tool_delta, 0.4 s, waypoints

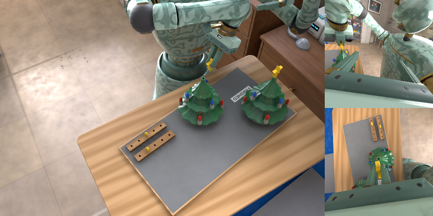R 129 828 759, -34 91 -25, -62 -1 79, 12. L 306 738 994, -99 16 -7, -7 -3 100, 110. Base. Camera 1115, -4 82 57, 100 5 0

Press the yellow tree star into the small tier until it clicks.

R524500522500500500489 L500500500 B500500500
